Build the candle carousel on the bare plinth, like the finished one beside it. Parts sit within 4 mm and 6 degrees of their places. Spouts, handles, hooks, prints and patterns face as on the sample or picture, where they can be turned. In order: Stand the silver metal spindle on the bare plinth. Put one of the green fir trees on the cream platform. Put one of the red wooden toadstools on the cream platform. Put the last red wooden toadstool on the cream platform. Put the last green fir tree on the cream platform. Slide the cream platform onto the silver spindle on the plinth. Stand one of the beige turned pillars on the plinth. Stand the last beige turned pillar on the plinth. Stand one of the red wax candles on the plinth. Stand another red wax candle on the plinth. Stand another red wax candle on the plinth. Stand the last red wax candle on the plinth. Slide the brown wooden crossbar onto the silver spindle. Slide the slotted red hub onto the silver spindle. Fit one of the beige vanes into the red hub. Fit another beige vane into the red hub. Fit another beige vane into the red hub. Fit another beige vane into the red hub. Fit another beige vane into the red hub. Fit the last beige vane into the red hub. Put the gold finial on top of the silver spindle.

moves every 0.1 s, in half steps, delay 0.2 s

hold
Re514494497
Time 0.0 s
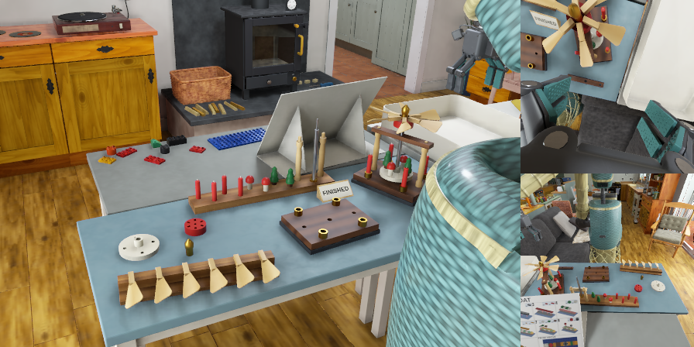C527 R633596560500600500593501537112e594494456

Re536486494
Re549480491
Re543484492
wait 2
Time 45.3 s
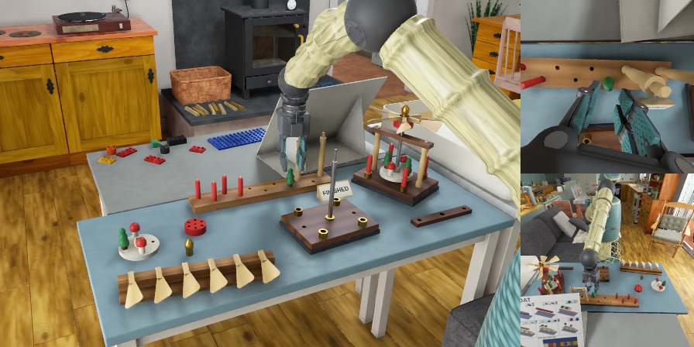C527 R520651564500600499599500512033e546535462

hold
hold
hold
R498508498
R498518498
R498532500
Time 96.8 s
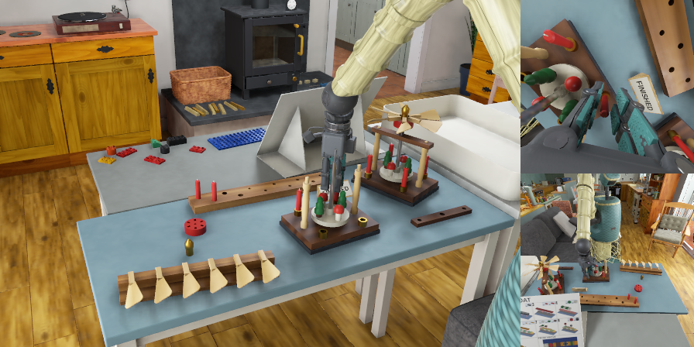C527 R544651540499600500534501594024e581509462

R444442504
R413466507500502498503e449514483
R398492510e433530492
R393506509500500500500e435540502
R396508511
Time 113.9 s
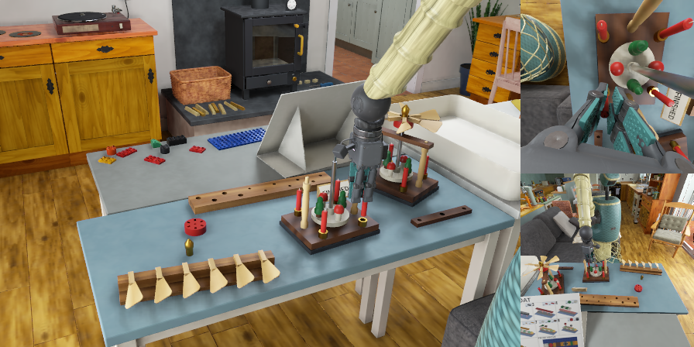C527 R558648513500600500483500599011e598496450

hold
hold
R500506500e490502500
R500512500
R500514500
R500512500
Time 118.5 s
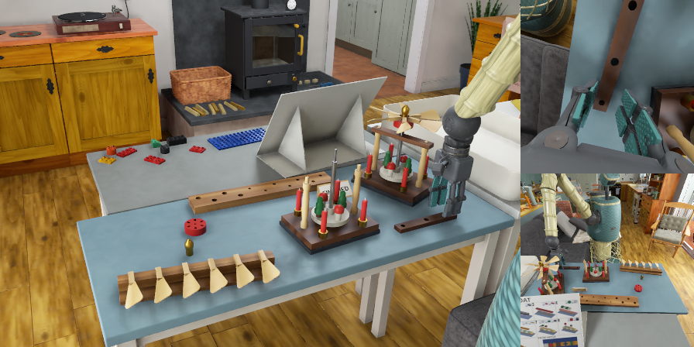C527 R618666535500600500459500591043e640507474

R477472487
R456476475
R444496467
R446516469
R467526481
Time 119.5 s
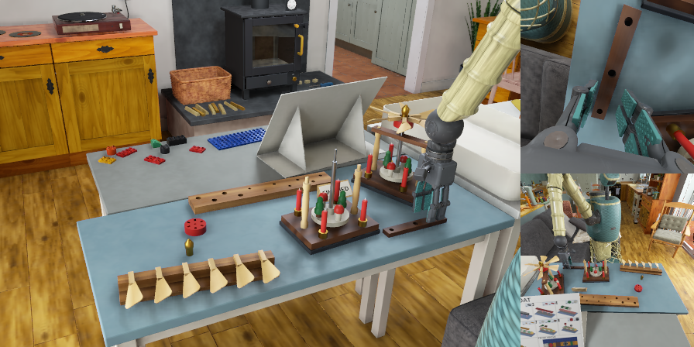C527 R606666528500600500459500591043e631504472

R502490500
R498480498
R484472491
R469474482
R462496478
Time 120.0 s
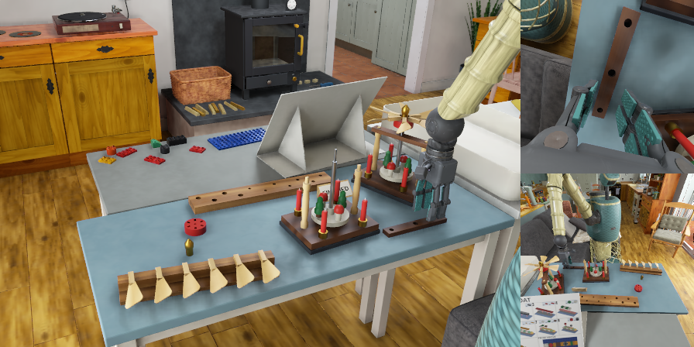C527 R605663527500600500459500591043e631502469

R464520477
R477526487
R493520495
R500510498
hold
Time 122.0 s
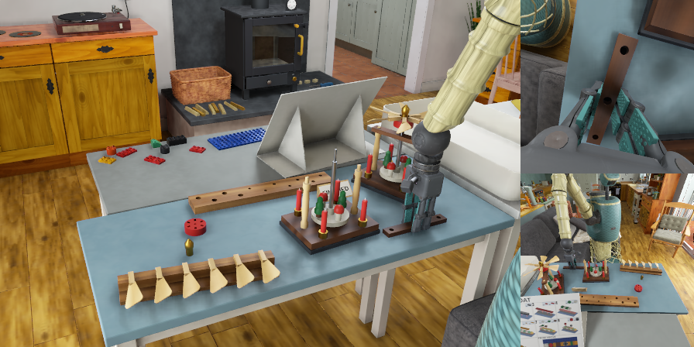C527 R597671523500600500459500591026e622506474

R500488500
R500474500
R500448498
R500426498e520462442
R498410498
R494402499
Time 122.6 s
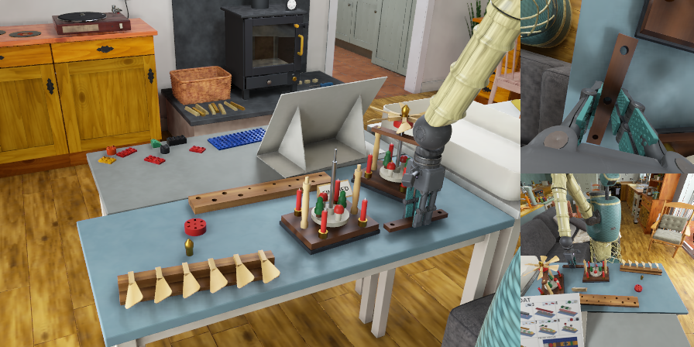C527 R597663523500600500459500591026e626501466

R485400499
R471404498
R452412498
R436422498500498500500e480480457
R423436497500496500500e468486466
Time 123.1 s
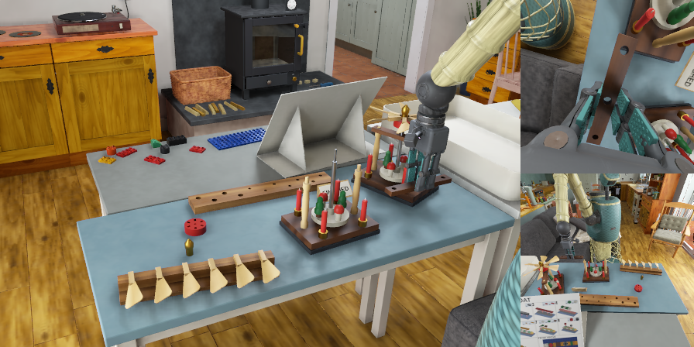C527 R593637523500600500459500591026e631491448

R417444494e464492477
R415448494498498500500e465494481
R413448497498498502500
R411450497500496502500
R411450495
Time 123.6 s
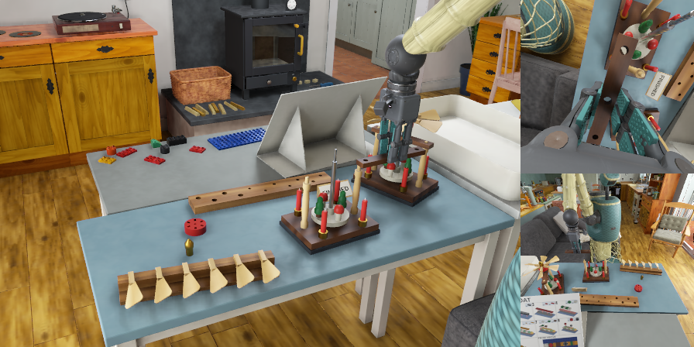C527 R569618521500600500456500590026e621488440

R412450493500498500500
R415456494500496500500
R428490498
R446524498
R471534498
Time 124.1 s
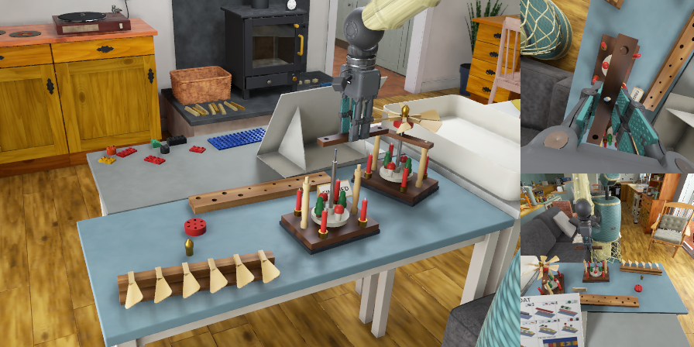C527 R547607520501600500454500589026e609489438

R492526500
R500514498
hold
hold
hold
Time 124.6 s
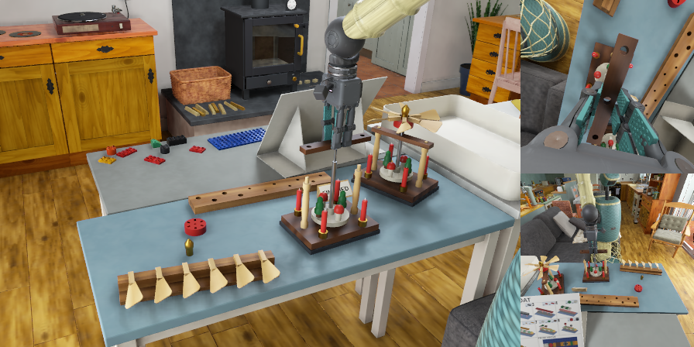C527 R542614520500600500454500589026e605491441

hold
R502512500
R502524500
R500528500e490506508
R500526498e488506509
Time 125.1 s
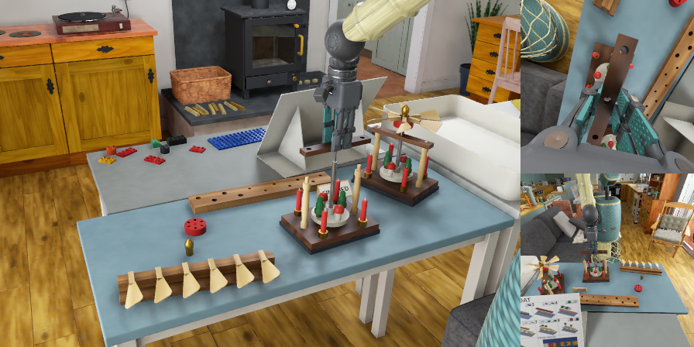C527 R542616520500600500454500589026e605491442

R500524498e490504508
R500524500e492506510
R500520500e494506510
R500514500e495504507
R500506498e497502503
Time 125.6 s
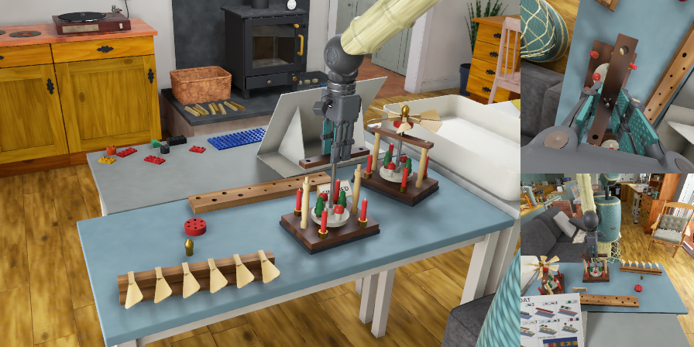C527 R542623520500600500454500589026e602493445

R500502498e498500500
hold
hold
R500510498
R500520498
R500526500
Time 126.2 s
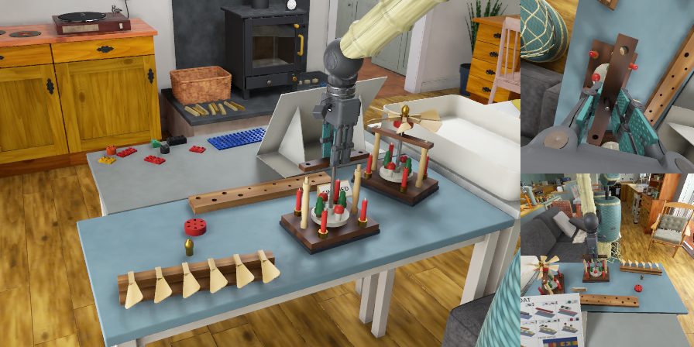C527 R542625520500600500454500589026e601493446

R500524500
R500522500
R500524498
R500526500
R500526500
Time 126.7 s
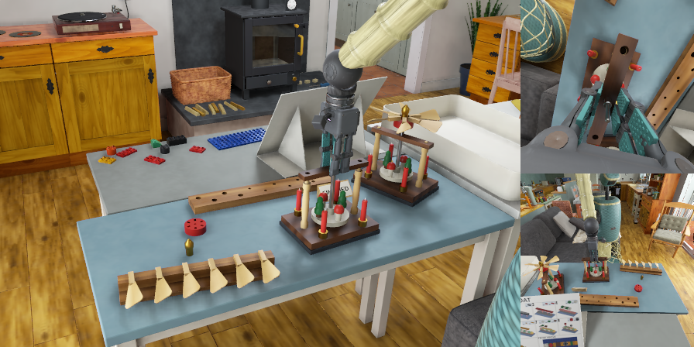C527 R542631520500600500454500589026e599495449

R500526498
R500534498
R500536500
hold
hold
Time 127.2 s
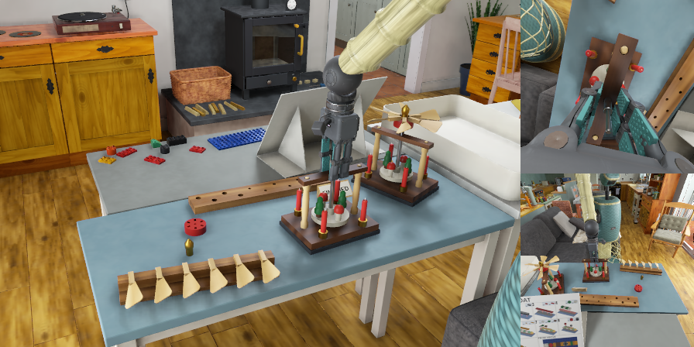C527 R542633520500600501454499589026e598496450

R500520500
R500506500500498500514e497500495
R500502500
R500502498500500500500
hold
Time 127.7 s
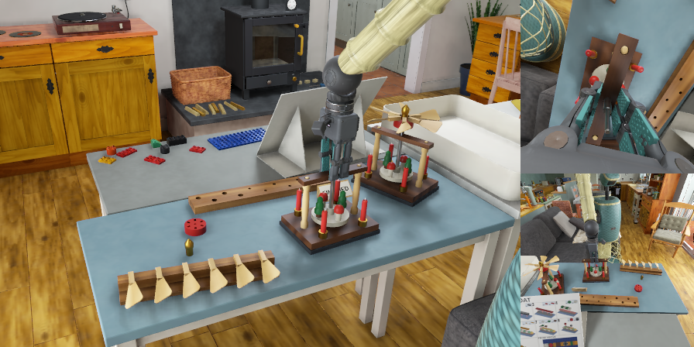C527 R542634520500600500453500588041e598496450

R500496500
R500486500
R500472500
R500446498
R500424498
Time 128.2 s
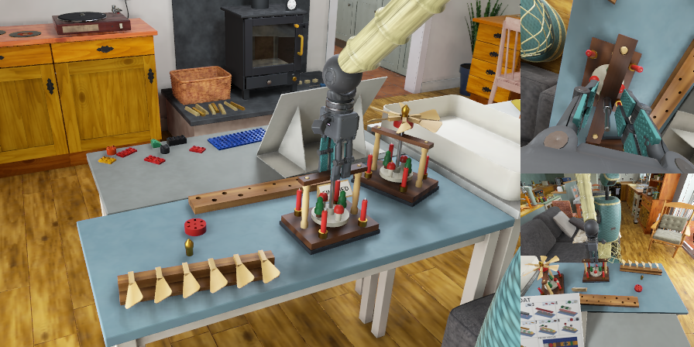C527 R542631520500600500453500588040e599495448

R494410499
R483412498
R450458497e476500485
R420510497500500500529e436518508
R405544499
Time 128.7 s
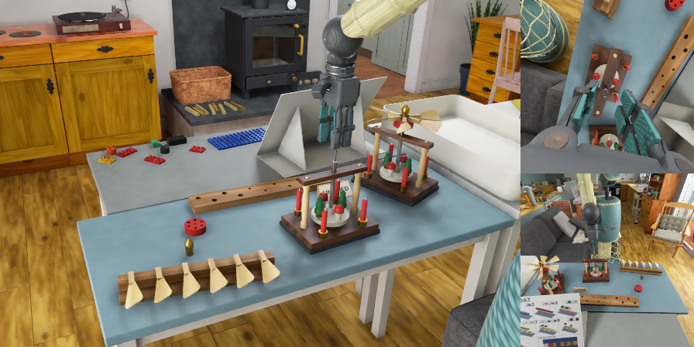C527 R537611519499600501453499588040e603491440

R407550498
R411550497
R409550496
R407552496
R409550496
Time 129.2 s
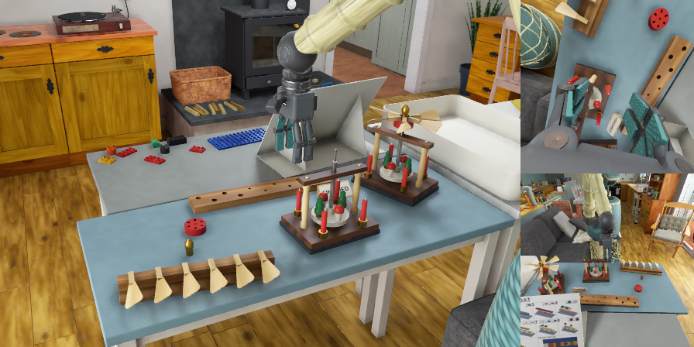C527 R509625519500600500453500588069e582500446

R409550496e423548515
R409550498e425552513
R407550496e429554514
R409550496e431558513
R409550498e431560513
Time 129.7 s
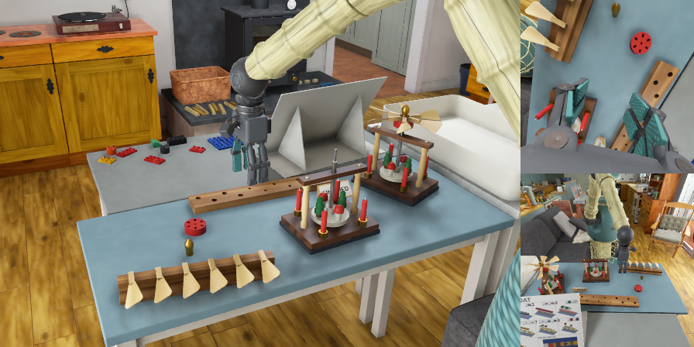C527 R484639518501600500453500588069e561514450

R409552496e433564513
R411554497e435568512
R418558498e439570512
R440566499500500502500e452562513
R467570499
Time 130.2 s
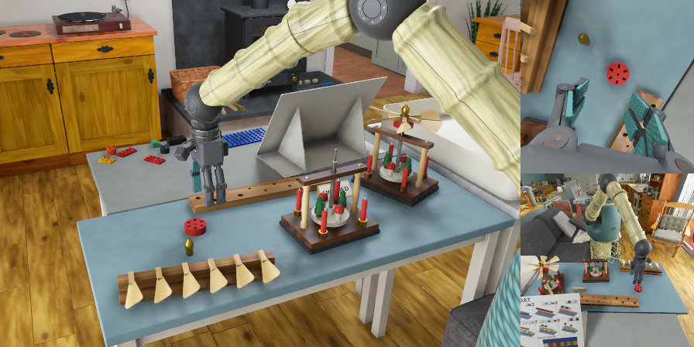C527 R460654517501600500453500588069e543532454

R485556499
R496534499
R502514500
hold
hold
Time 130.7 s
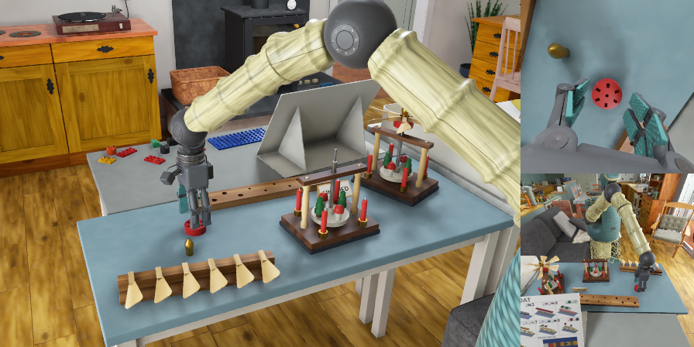C527 R457665517500600500453500588069e537541456

hold
R500512500
R500526500
R500532500
R500528500
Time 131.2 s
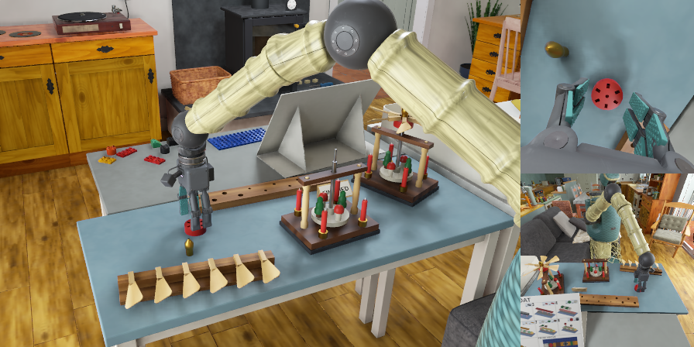C527 R457667517500600500453500588069e537542457

R500514498
R500504498
hold
R500500500500500500460
R500500500500500500460
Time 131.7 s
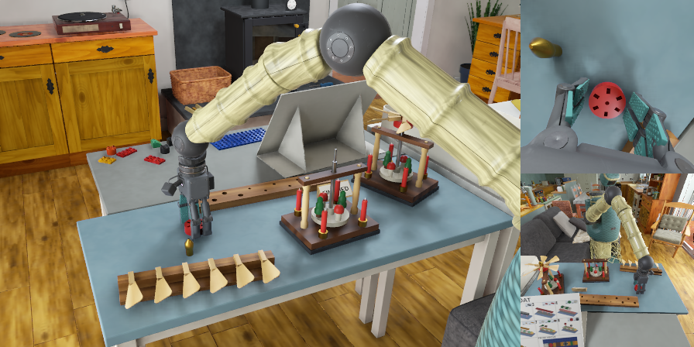C527 R457671517500600500453500588069e536544457

R500500500500500500460
R500500500500500500490
R500498500500500500490
R500498500500500500490
hold
hold
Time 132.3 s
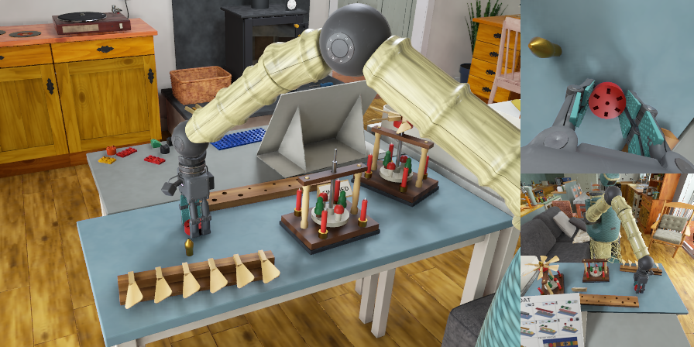C527 R457671517500600500453500588052e536544458

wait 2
R502488498
R502472498
R500446500
R502424502
R516410500
R533404501500502498500e536440476
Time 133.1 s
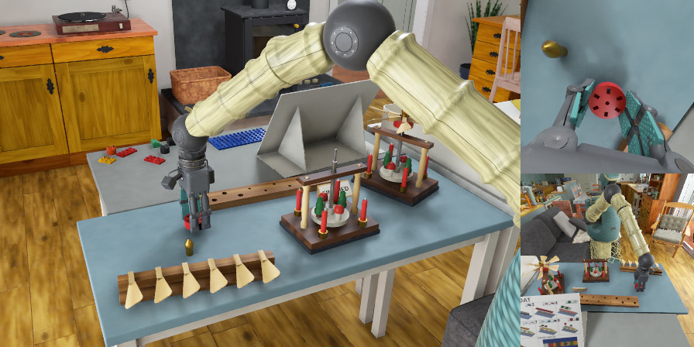C527 R457663517500600500453500588052e539538456

R553412500500504498500
R570426501500506500500
R583442504500506500500
R593452504498506498500
R595458503498506498500
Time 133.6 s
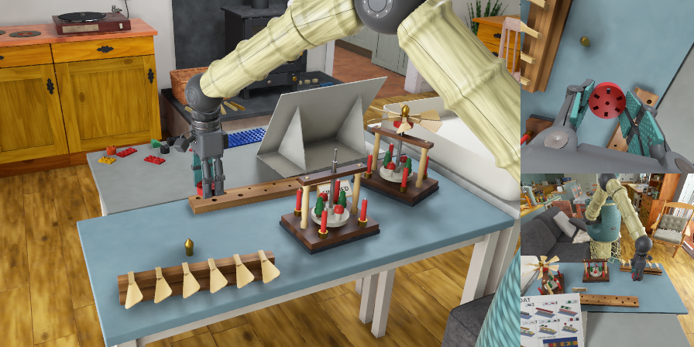C527 R473639517499600501457499590052e553520450

R595458503500506498500
R597458503500506498500e563450478
R597458503500506498500
R597458503500506498500
R597458505500508498500
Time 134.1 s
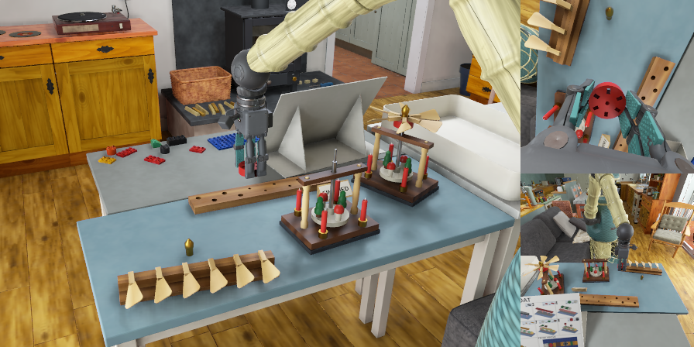C527 R497628518499600500461500592052e572505446

R595458503500508498500
R595458503500506498500
R597458503500506498500
R595460503500506500500e564468473
R589470503500506498500
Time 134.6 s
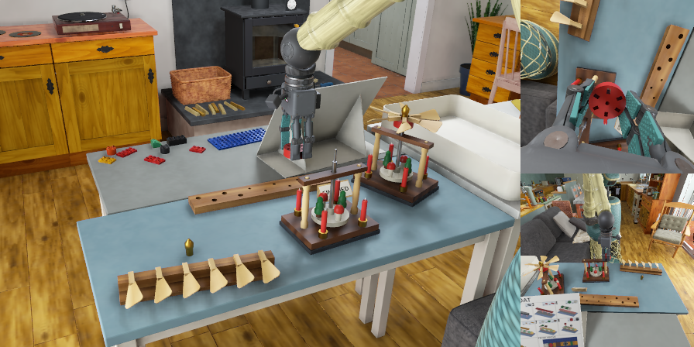C527 R526616519500600500468500595052e592494441

R574482502500504498500
R544502503500502498500
R517516502
R500516500
hold
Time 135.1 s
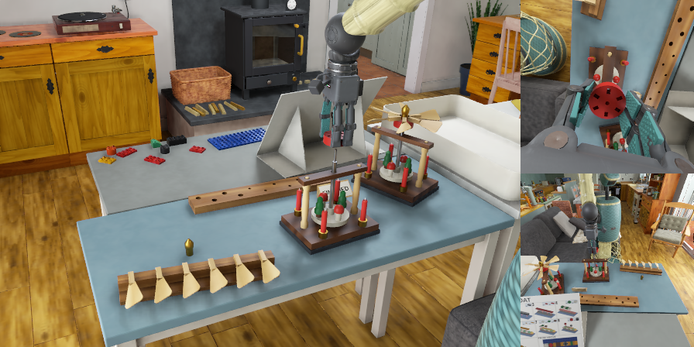C527 R542612520499600500471500596052e602490438

hold
R502500500
hold
hold
R500504500
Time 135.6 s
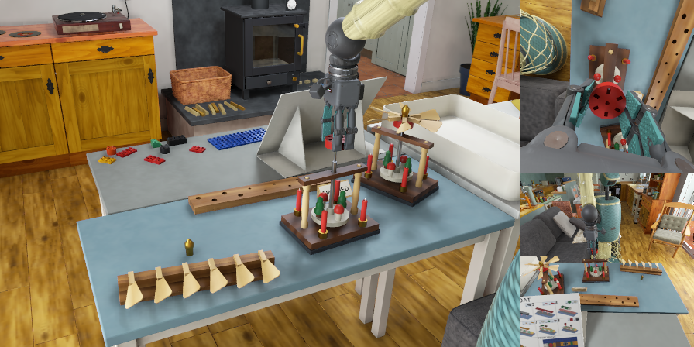C527 R542614520500600500471500596052e601491438

R500510500
R500514500
R500514498
R500518498
R500528498
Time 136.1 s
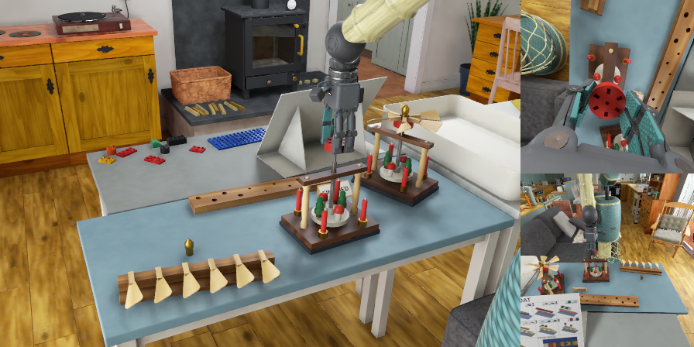C527 R542616520500600500471500596052e601491439

R500540500
R500548502
R502550502
R502550502
hold
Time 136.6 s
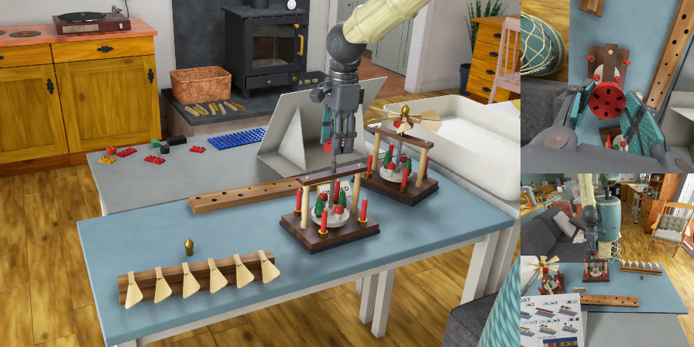C527 R542616520499600501471499596052e601491440

hold
R500520500
R500498500
R500492500
hold
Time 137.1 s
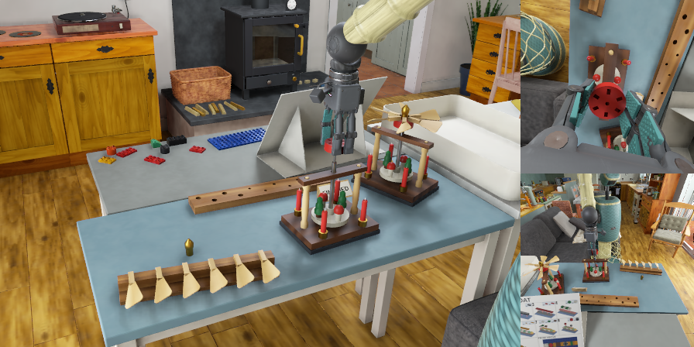C527 R542616520500600500471500596052e601491439

hold
hold
hold
hold
R500500500502500498500
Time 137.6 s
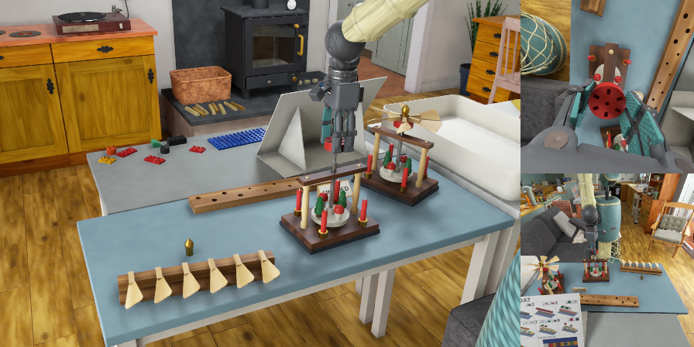C527 R542615520500600500471500596052e601491439

R500504502501500496500
R498508502
R500512500
R500518498
R500524498
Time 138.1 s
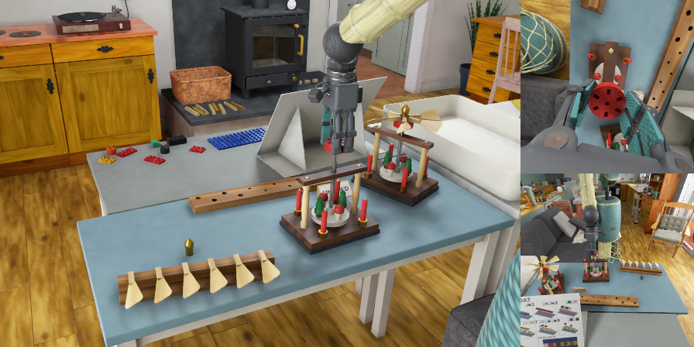C527 R542616520502600500471500596052e599491439

R500528500e483506506
R500528500e483508506
R500520500e491506506
Re497502505
hold
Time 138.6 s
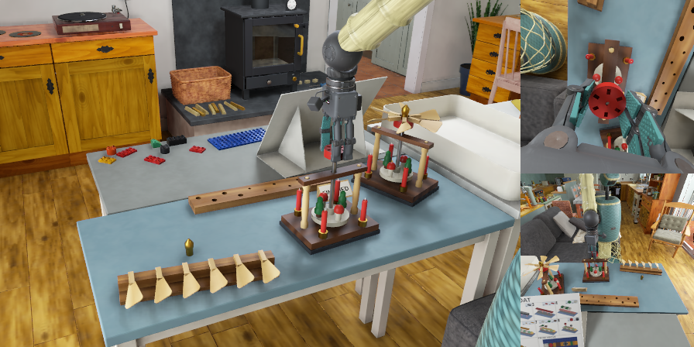C527 R542621520502600500471500596052e597493440

hold
R500514498
R500524498
R500528500
R500526500
